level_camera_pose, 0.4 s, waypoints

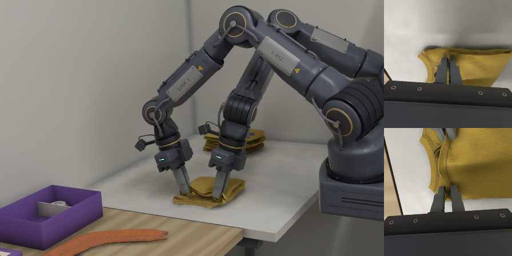R 40 551 1570, -28 96 1, 47 12 87, 11. L -45 554 1623, 28 96 -3, 47 -11 88, 3. Base. Camera 1362, -1 23 97, 100 5 0
R510638642472596501547512587011 L489639656528596497547489588003 B500500500

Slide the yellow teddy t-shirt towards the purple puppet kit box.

R511638644472596501547513587007 L489639656527596496547491588000
